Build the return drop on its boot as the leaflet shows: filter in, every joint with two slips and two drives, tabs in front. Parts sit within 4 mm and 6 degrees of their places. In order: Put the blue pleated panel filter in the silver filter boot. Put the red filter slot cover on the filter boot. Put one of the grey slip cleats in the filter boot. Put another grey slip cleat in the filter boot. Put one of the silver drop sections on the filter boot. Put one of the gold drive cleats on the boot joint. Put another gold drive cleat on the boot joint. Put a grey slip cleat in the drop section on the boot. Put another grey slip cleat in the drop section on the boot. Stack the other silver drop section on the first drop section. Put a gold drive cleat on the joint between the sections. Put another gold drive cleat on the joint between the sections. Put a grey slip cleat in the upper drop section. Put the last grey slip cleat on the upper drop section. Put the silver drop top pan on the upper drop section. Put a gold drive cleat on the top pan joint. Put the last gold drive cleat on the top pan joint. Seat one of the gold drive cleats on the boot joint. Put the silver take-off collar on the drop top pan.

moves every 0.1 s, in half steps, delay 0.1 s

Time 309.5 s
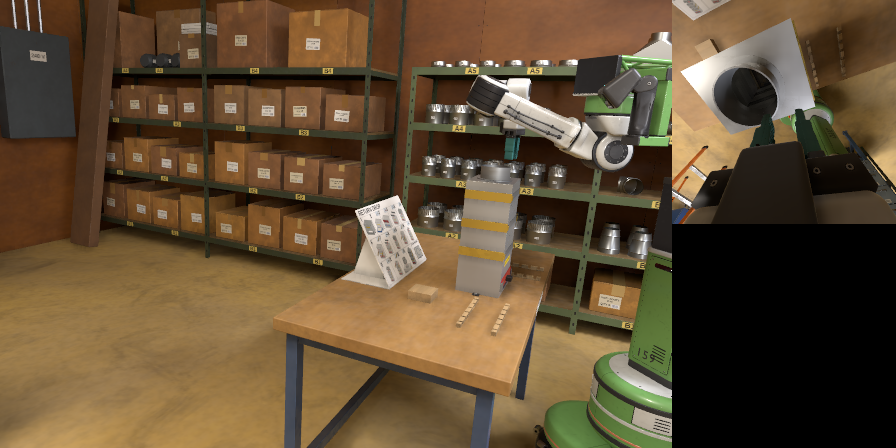C513 R657533681500600500561500579036e609484614

R530478484499500498540e503498509
R516488492499500498540e500508511
R506496498500500500535e498508507
Re499502503
hold
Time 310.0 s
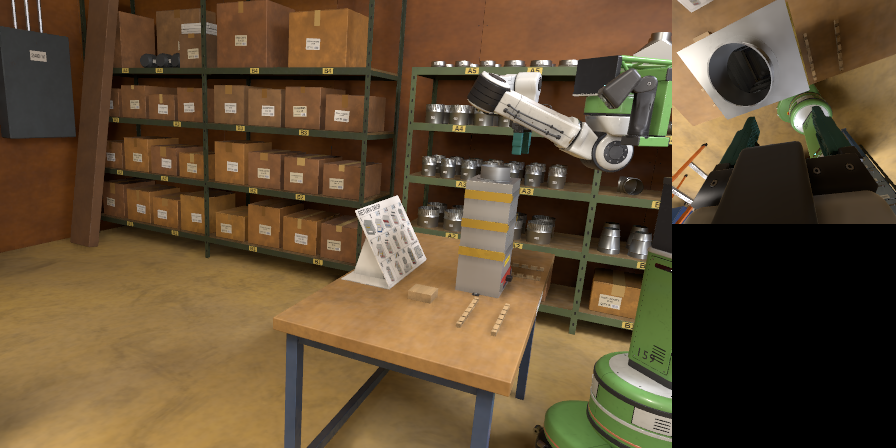C513 R662529678500600500561500579086e610482615

hold
hold
hold
hold
hold
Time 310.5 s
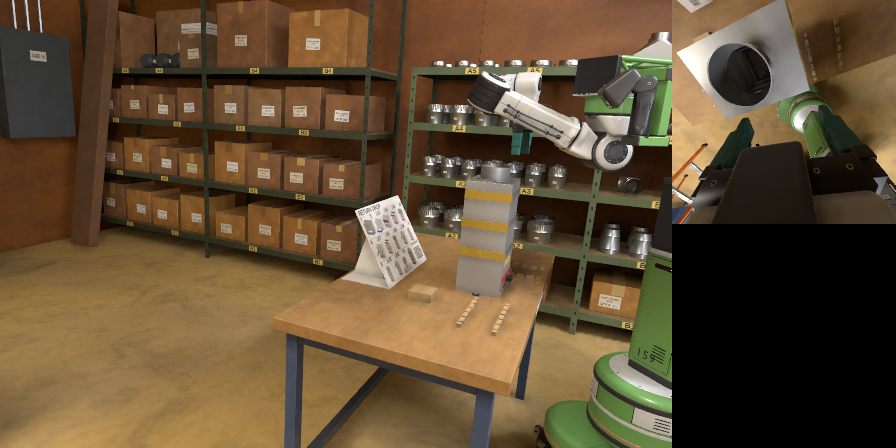C513 R662529678500600500561500579094e610482615

hold
hold
hold
hold
hold
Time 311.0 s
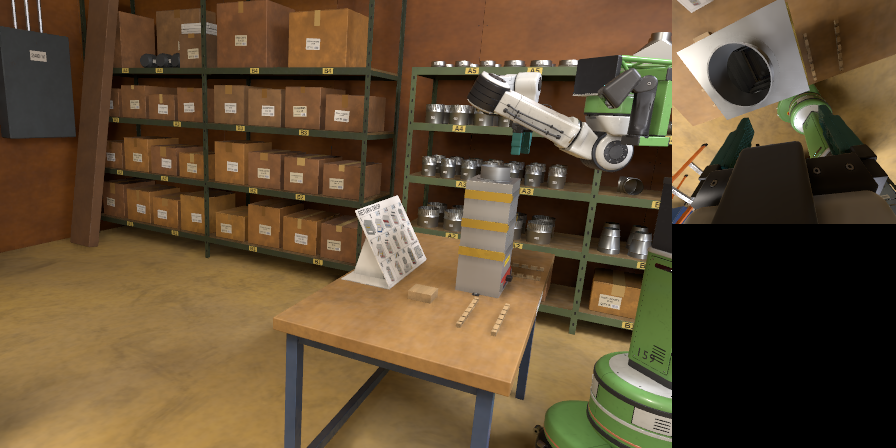C513 R662529678500600500561500579094e610482615

done
